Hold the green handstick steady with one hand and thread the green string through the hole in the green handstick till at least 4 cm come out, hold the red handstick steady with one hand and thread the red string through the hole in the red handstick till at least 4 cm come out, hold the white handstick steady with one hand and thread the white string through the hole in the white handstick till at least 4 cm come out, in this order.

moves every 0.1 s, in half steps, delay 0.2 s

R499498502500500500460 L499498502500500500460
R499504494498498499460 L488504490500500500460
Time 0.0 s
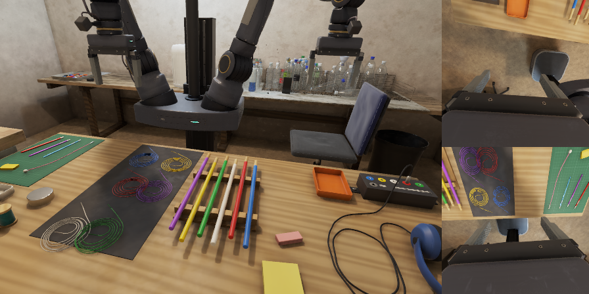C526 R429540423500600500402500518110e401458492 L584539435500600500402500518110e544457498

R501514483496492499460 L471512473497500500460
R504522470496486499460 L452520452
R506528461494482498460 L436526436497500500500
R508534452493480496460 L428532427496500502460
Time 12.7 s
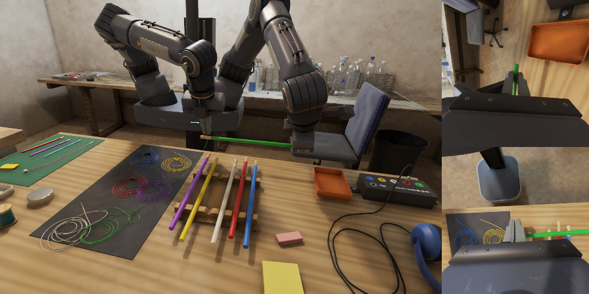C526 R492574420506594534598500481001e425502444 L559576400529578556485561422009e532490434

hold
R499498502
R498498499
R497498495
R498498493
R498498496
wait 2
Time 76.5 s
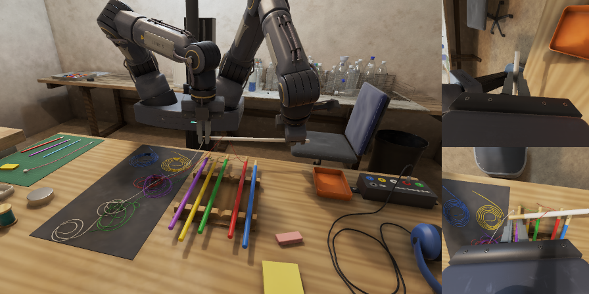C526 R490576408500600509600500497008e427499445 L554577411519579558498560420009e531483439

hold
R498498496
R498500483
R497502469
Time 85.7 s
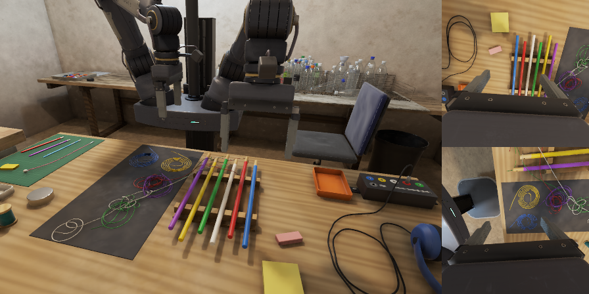C526 R465557421500600500482500402110e410470469 L519557353497598483402500520109e533484439

hold
hold
hold
hold
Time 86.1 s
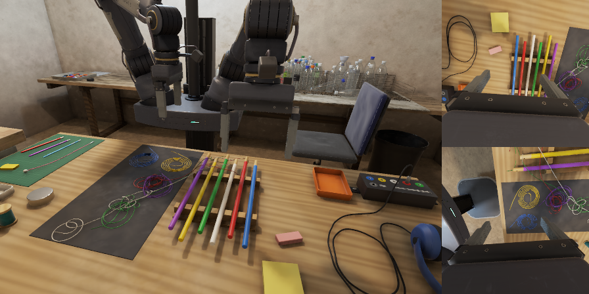C526 R465557421500600500482500402110e410470469 L519557353497598483402500520109e533484439

hold
hold
hold
hold
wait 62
done
